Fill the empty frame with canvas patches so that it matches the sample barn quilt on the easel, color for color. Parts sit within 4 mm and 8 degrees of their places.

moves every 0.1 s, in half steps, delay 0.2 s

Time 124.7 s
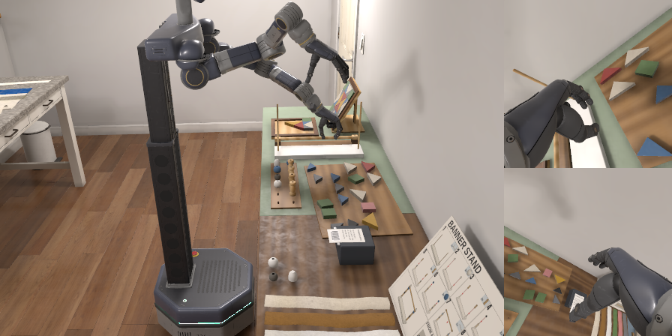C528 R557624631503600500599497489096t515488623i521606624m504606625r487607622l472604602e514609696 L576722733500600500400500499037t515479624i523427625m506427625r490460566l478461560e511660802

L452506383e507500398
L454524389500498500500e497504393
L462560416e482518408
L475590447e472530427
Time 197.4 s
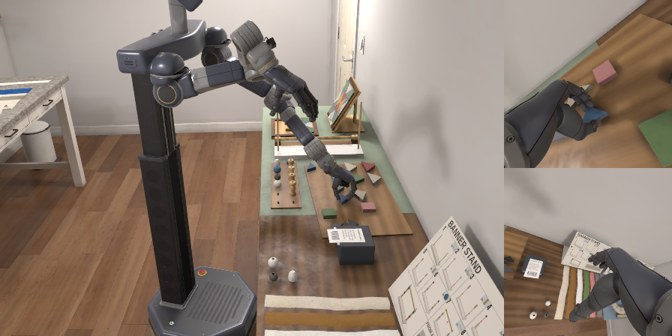C528 R525624555503600499592497462096t515488623i521606624m504606625r487607622l472604602e500609629 L581750655500600500400500493023t515473624i524434625m506434625r490460559l479460553e520669719

L492402516500542500500r499499499l500499499e526466581
L488394528500548500500e521464591
L481398546500550500500e512464603
L473408562499550502500r500498499e502464611
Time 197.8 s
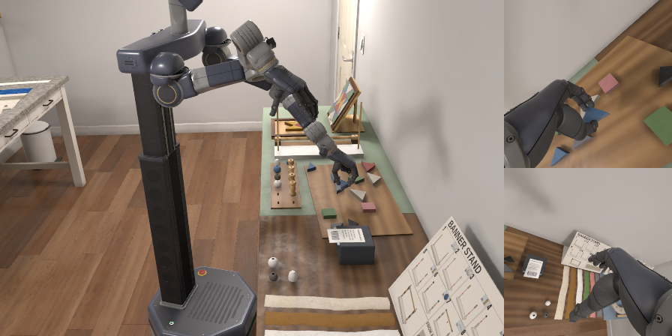C528 R525624555503600499592497462096t515488623i521606624m504606625r487607622l472604602e500609629 L581729657501600500402501518023t515473624i524434625m506434625r490458557l478459552e527660738

L468418576501550503500e490462612
L466422579500550500500e480458609
L465426581500550500500e470462602
L465430581501550503500e465464590
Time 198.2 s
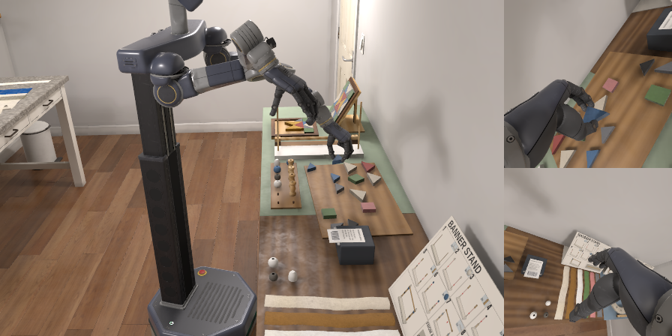C528 R525624555503600499592497462096t515488623i521606624m504606625r487607622l472604602e500609629 L575709671501600500416501554023t515473624i524434625m506434625r490457556l478459551e525652763

L471440566499542502500e466472570
L478456547499530502500
L487476525501516503500
hold
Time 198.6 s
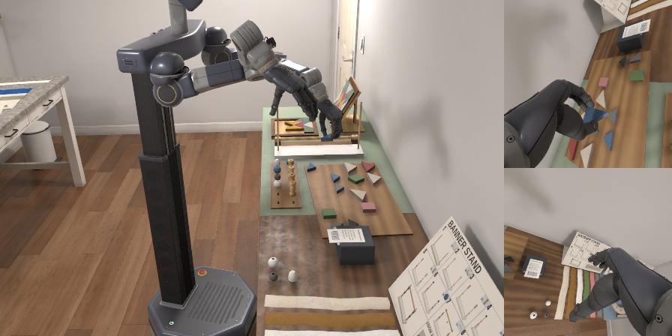C528 R524624556503600499592497462096t515488623i521606624m504606625r487607622l472604602e500609629 L568695687501600500438501579023t515473624i524434625m506434625r490457556l478459551e518646780

hold
hold
L497498501
B498504499
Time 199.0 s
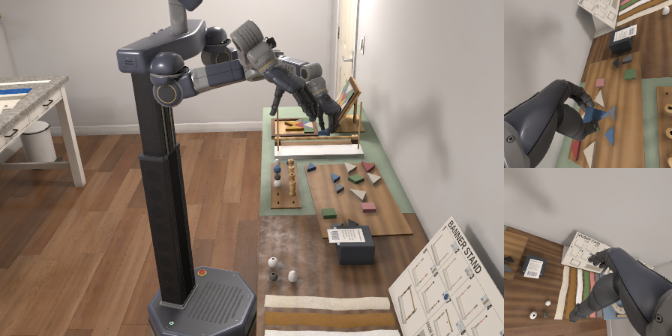C528 R525624555503600499592497462096t515488623i521606624m504606625r487607622l472604602e500609629 L568694689500600500442500581023t515473624i524434625m506434625r490457556l478459551e518646780

B495511496
B492519493
L498498508498500499500 B489527491
B485534489
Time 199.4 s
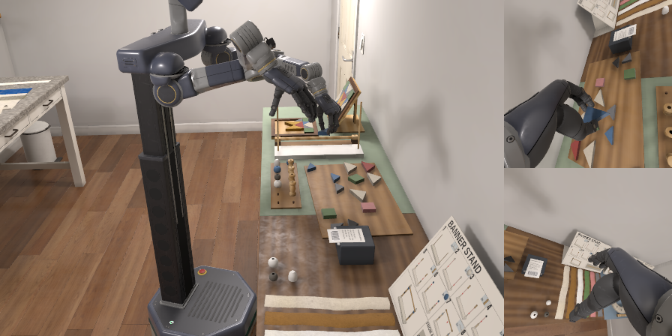C528 R523625557503600499592497461096t515488623i521606624m504606625r487607622l472604602e499609633 L567693690500600501442499582023t515473624i524434625m506434625r490457556l478459551e518645784

B482540487
B480546485
B478551483
B477555481
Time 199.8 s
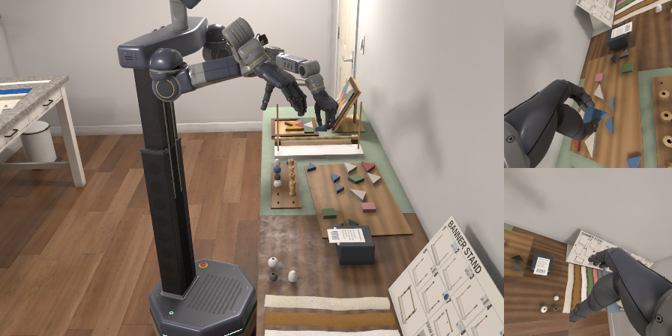C528 R516624572503600499591497458096t515488623i521606624m504606625r487607622l472604602e495609650 L565693703500600500445500584023t515473624i524434625m506434625r490457556l478459551e520646800

L498500504 B476558480
B474561479
B473562479
B474563479
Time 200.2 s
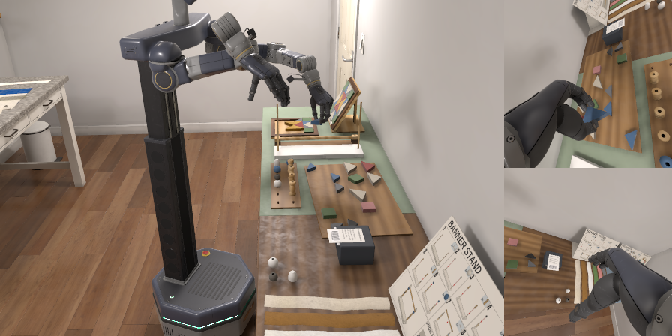C528 R506624593503600499588497452096t515488623i521606624m504606625r487607622l472604602e489609673 L563693722500600500450500587023t515473624i524434625m506434625r490457556l478459551e524646822

B474562479
B474560479
B476558480
B477555481
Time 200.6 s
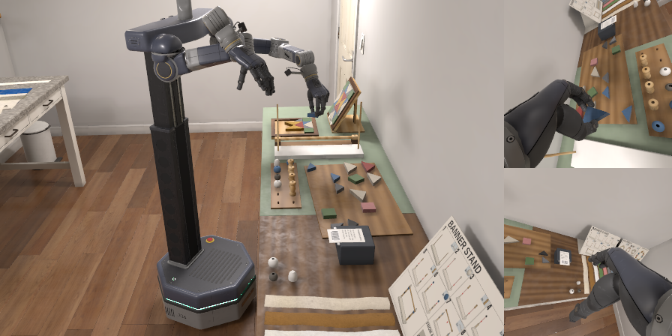C528 R497624619503600498585496447096t515488623i521606624m504606625r487607622l472604602e485609699 L562693743500600500456500590023t515473624i524434625m506434625r490457556l478459551e529646845

B479550483
B481544485
B483539487
B486532489
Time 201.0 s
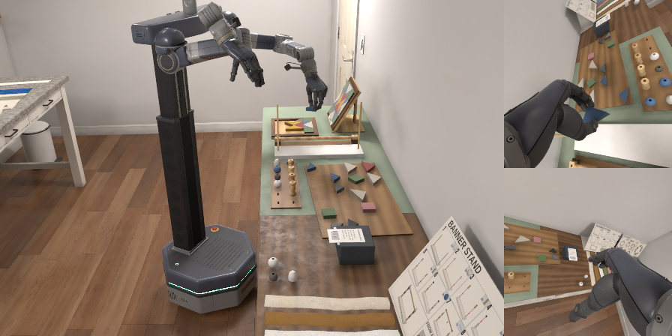C528 R491624641503600498581496442096t515488623i521606624m504606625r487607622l472604602e483609720 L563694761500600499461500592023t515473624i524434625m506434625r490457556l478459551e535646863

B489525491
B492518494
B496510497
hold
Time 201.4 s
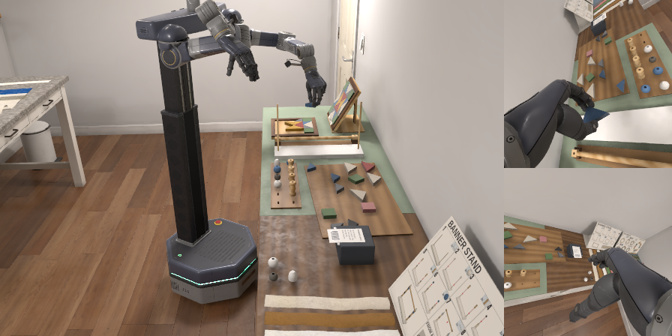C528 R487624654503600498580496439096t515488623i521606624m504606625r487607622l472604602e483609731 L563693771500600499464500593023t515473624i524434625m506434625r490457556l478459551e539646873

hold
hold
hold
hold
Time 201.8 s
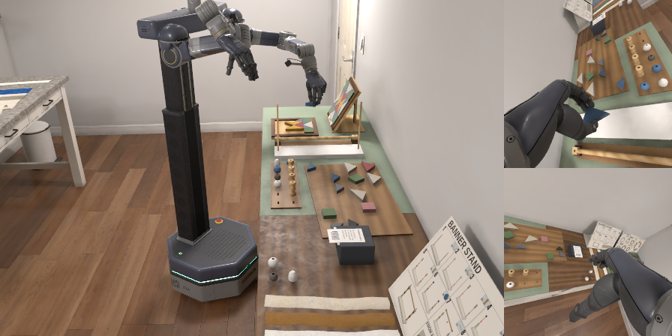C528 R487624654503600498579497439096t515488623i521606624m504606625r487607622l472604602e483609732 L564694772500600500465500594023t515473624i524434625m506434625r490457556l478459551e539646873

hold
hold
hold
hold
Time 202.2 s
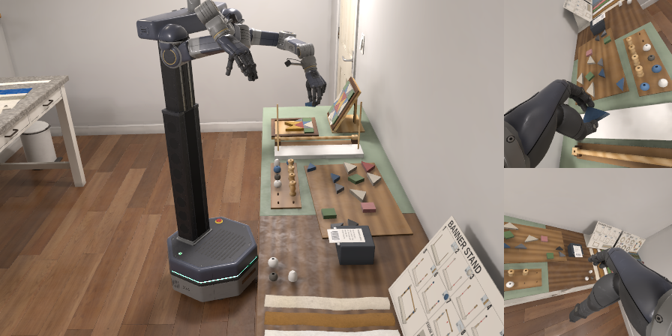C528 R487624655503600498579497439096t515488623i521606624m504606625r487607622l472604602e483609732 L563693772500600500465500594023t515473624i524434625m506434625r490457556l478459551e539646874

hold
L490510529500510500500
R496498503 L481524560500522500500
L474536586500530500500
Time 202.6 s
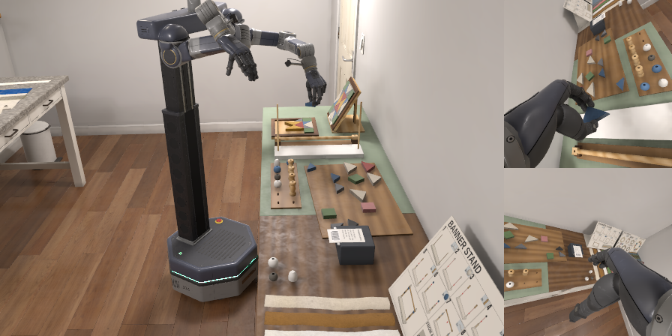C528 R487624654503600498579497439096t515488623i521606624m504606625r487607622l472604602e483609732 L563694772500600500466500594023t515473624i524434625m506434625r490457556l478459551e538647876

L471544600500536500500
L470546606500538500500e439530567
L469546605502538501500e439524558
L469546603502540501500e439524550
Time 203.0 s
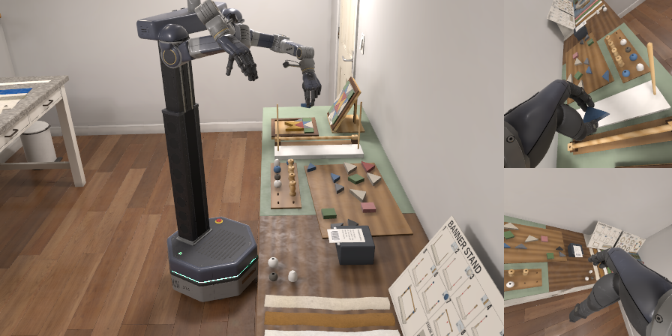C528 R487624655503600498579497439096t515488623i521606624m504606625r487607622l472604602e483609732 L558703792500600500489500599023t515473624i524434625m506434625r490457556l478459551e525654892

L469546603500540500500e441522541
L469548605502538501500e444518534
L470548606502538501500e450514528
L469546608494540504500e453514521
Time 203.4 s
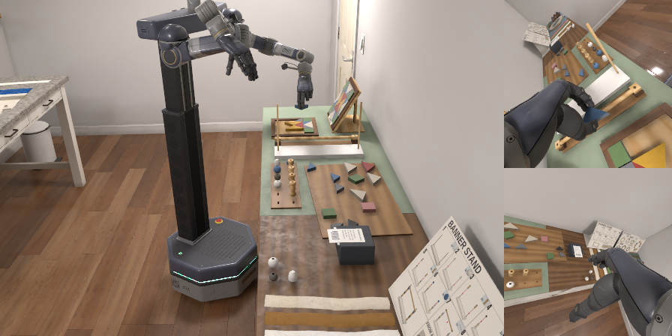C528 R487624654503600498579497439096t515488623i521606624m504606625r487607622l472604602e483609732 L552713816501600499519501598023t515473624i524434625m506434625r490457556l478459551e511659902

L471546609487540507500e459514515
L471548609486540509500e471512508
L471550609486540509500e487508503
L473554605487540512500e505504496
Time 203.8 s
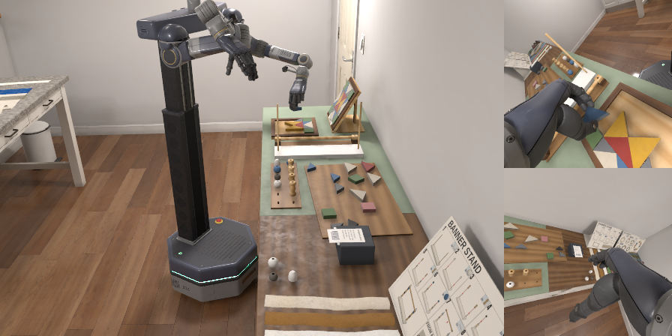C528 R487624654503600498579497439096t515488623i521606624m504606625r487607622l472604602e483609732 L546724839497600493547508588023t515473624i524434625m506434625r490457556l478459551e500663907

L475558597489538512500e521506486
L483558568489528512500e533514474
L492554534489516512500e540518466
L496534512495508509500e529512474
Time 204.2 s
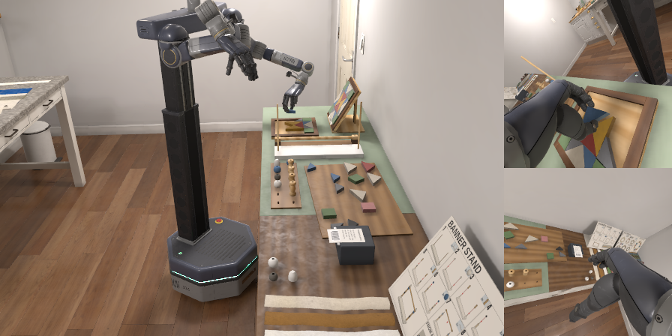C528 R487624655503600498579497439096t515488623i521606624m504606625r487607622l472604602e483609732 L540736861486598484568522570023t515473624i524434625m506434625r490457556l478459551e502665904

hold
L497498501
hold
L497500501
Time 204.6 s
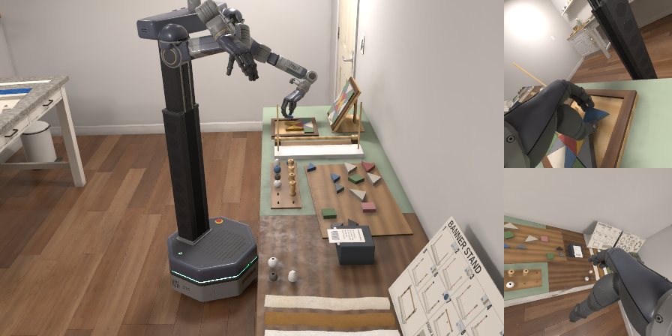C528 R488624654503600498579497439096t515488623i521606624m504606625r487607622l472604602e483609732 L540742863480596481570528565023t515473624i524434625m506434625r490457556l478459551e506667901

L499508502
L499518502501500498500
L497526501
L497530501
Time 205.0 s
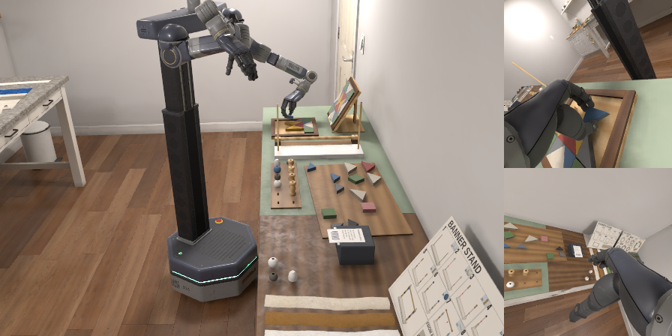C528 R487624655503600498579497439096t515488623i521606624m504606625r487607622l472604602e483609732 L540743863480596481570527566023t515473624i524434625m506434625r490457556l478459551e506667900

L498520499
hold
hold
L498498499
